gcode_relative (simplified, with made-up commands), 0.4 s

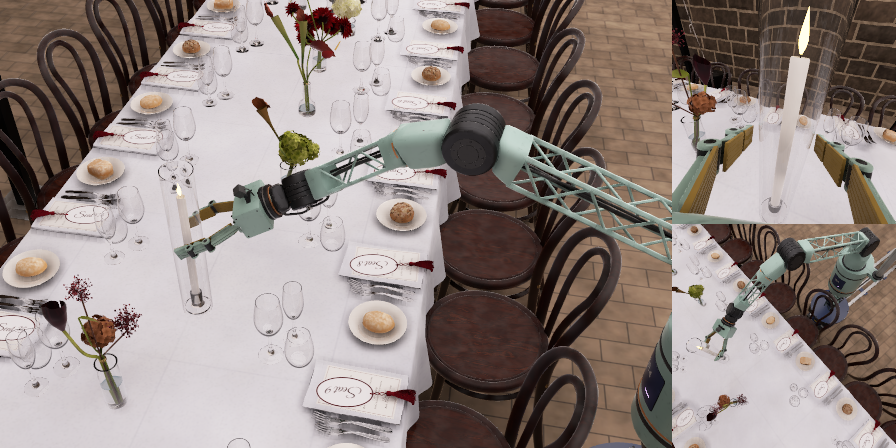R 1333 -104 268, 88 20 -44, 21 -98 -1, 115. Base. Camera 687 1267 1574, 14 -75 -65, -98 -19 1

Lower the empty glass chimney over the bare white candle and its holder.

G91 G1 X-63.3 Y-14.5 Z31.7 A0.0 B0.0 C0.0 S129.9
